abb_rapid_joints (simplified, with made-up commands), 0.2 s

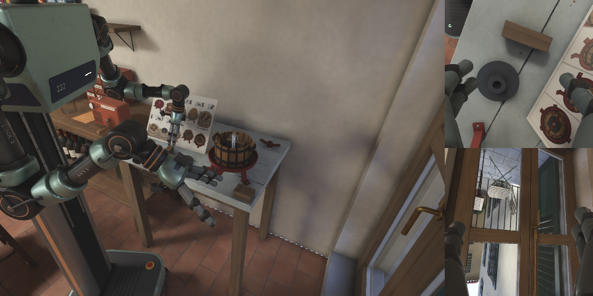R joints 0 5 127 1 -75 -89, 553 -262 325, 78 -5 -62, 0 100 -8, 126, tips 0 -75 146, 12 74 147, -12 74 147. L joints -14 33 112 33 -105 -79, 300 371 126, -20 2 -98, 2 100 2, 101, tips 0 59 146, 12 -62 147, -12 -58 147. Torso joints 938. Base. Camera 594 -681 730, -4 85 -53, 100 6 2
T_ROB_R: MoveAbsJ [-0.4,5.4,126.9,0.8,-75.1,-89.4], v10, fine, tool0;
T_ROB_R: g_MoveTo 126.1;
T_ROB_R: Set_thumb [0.0,-74.9,145.6];
T_ROB_R: Set_index [11.5,73.6,146.7];
T_ROB_R: Set_middle [-11.5,73.6,146.7];
T_ROB_L: MoveAbsJ [-14.4,33.0,111.6,32.8,-105.3,-79.0], v10, fine, tool0;
T_ROB_L: g_MoveTo 101.4;
T_ROB_L: Set_thumb [0.0,58.8,145.7];
T_ROB_L: Set_index [11.5,-61.6,146.8];
T_ROB_L: Set_middle [-11.5,-57.8,146.6];
Set_torso [938.4];
Set_base [0.0,0.0,0.0];

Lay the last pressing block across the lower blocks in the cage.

T_ROB_R: MoveAbsJ [-0.2,5.3,126.7,0.6,-75.1,-89.5], v10, fine, tool0;
T_ROB_L: MoveAbsJ [-18.5,30.7,106.9,27.9,-101.0,-89.1], v300, fine, tool0;
T_ROB_L: g_MoveTo 101.2;
T_ROB_L: Set_thumb [0.0,59.3,145.3];
T_ROB_L: Set_middle [-11.5,-57.4,146.6];
Set_base [0.2,0.1,0.0];
